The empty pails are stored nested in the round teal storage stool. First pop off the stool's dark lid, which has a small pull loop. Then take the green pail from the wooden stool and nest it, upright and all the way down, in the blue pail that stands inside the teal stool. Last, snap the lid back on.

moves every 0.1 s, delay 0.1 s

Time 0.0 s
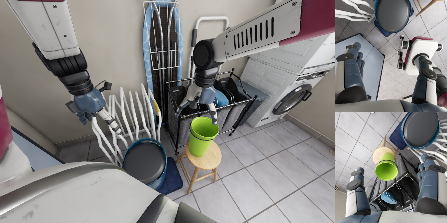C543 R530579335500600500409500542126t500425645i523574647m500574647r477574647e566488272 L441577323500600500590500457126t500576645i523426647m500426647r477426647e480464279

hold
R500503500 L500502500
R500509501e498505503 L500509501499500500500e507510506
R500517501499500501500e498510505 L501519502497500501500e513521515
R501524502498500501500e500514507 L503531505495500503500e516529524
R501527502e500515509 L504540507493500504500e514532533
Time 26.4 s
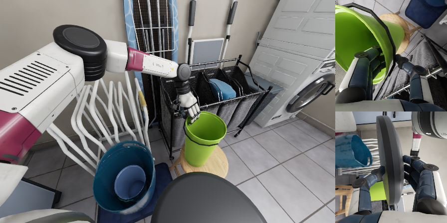C543 R551605229412489547509401495037t500479644i523532646m500534647r477532647e635542178 L529601351526593473435537566007t500514645i523487647m500489647r477485647e449520329

Lt500495500m500505500
Lt500495500m500505500
Lt500495500m500500499
Lt500498499i500502499m500503498r500502499
Lt500487493i500509497m500510495r500509497
Lt500477485i500516494m500517492r500515494
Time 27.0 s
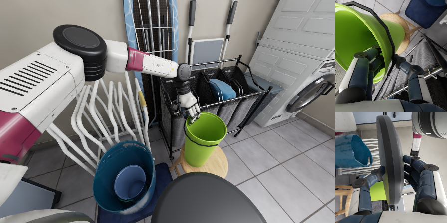C543 R551605229412489547509401495037t500479644i523532646m500534647r477532647e635542178 L529601351526593473435537566001t500509645i523485647m500491647r477484647e449520329

Lt500471481i500518493m500520491r500517493
hold
Lt500473482i500517493
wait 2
Rt500528489i500482496
hold
L500498500
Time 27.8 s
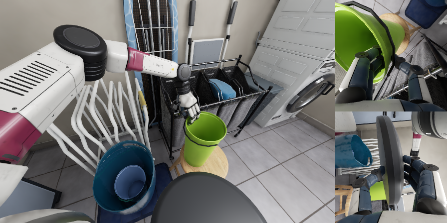C543 R551605229412489547509401495037t500479644i523532646m500533647r477532647e635542178 L529601351526593473434537566000t500507644i523488646m500493647r477487646e449520329

hold
hold
hold
L500484500499500499500
L500469500498500498500
L499461500498500498500
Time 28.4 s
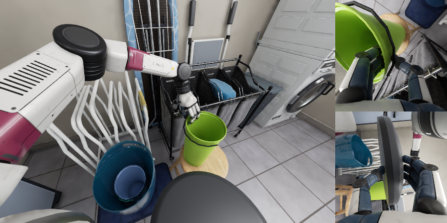C543 R551605229412489547509401495037t500478645i523531646m500533647r477532646e634542177 L529597351526592473435538565000t500507643i523487647m500493647r477486646e448517329

L498463500498500498500t500474484i500518492m500520490r500518492
L493468499498500498500
L484474497498500498500
L469484493498499499500
L457493491e452500497
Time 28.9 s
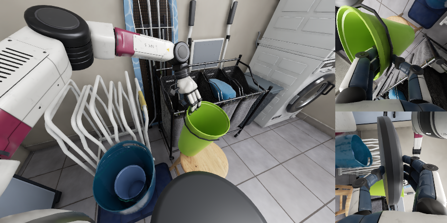C543 R551605229412489547509401495037t500478645i523531646m500533647r477532646e634542178 L525581350529591471436541564000t500506643i523486647m500492647r477485647e438510327

L450499490499498499500e445504495
L447502490e445504491
L446502489499498500500t500476485i500519490m500521489r500519491
L446501488e447510485
L446502488499498500500e447515482
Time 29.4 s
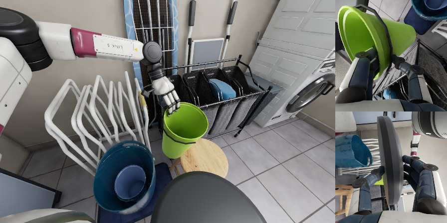C543 R552605230412489547509401495037t500478645i523531646m500533647r477532646e635543178 L498581345531591472434542562000t500506643i523487647m500492647r477485647e409513322

L446503489e448520479
L446502489499498500500e451522476
L446503489e453526473
L446502489499498501500e458525471
L445502489
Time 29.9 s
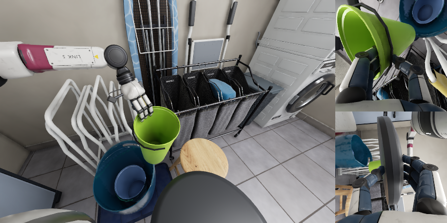C543 R551605229412489547509401495037t500478645i523531646m500533647r477531646e635543178 L470583339532591473432542560000t500507643i523487647m500492647r477485647e384525308

L445502489499499500500
L446503489499498500500
L450506489
L454510490499498500500
L463518491499497500500t500476486r500520491
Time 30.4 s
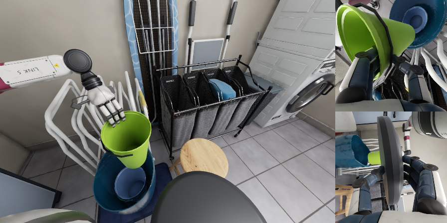C543 R552605230412489547509401495037t500478645i523531646m500533647r477531646e635543178 L443585333533591474430542557000t500507643i523487647m500492647r477485647e367535289

L472526491499497501500
L481534492499497501500
L486539492499496500500
L489542492500496500500
Rt500529488i500484496m500479492r500482495 L491543492500496500500
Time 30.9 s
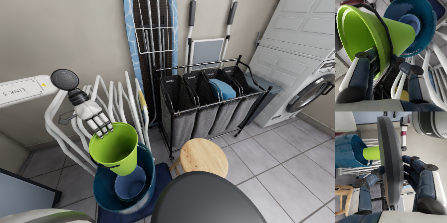C543 R551605230412489547509401495037t500478645i523531646m500533647r477531646e635543178 L431602328534591475426542552000t500507643i523487647m500492647r477485647e363541280

L491543492500496500500
L491543492500495499500
L491542492500495499500
L491539493500496500500
L494524496t500477487r500520490
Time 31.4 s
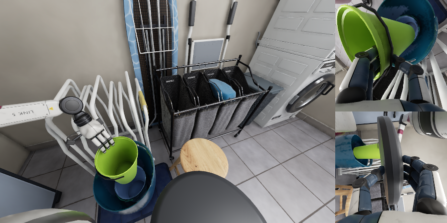C543 R551605230412489547509401495037t500478645i523531646m500533646r477531646e635543178 L427626324536591478422542546000t500507643i523487647m500492647r477485647e362542278

L498508499
L500499500
hold
hold
L509501494
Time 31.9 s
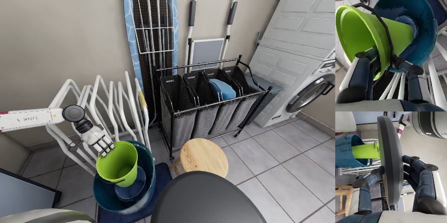C543 R551605230412489547509401495037t500478645i523531646m500533646r477531646e635543178 L426630324536591479421542545000t500507643i523487647m500492647r477486647e362542279

L517505488
L518511486500499499500
L512517489
L504526494500498500500
L497534499500497501500
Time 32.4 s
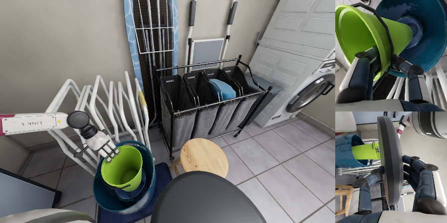C543 R551605230412489547509401495037t500478645i523531646m500533646r477531646e635543178 L432636319536591479421542545000t500507643i523487647m500493647r477486647e364541284

L494538500500497501500
L493538500501498501500
L493538500501498501500e515506522
L494538500501497501500
L494538500501497502500
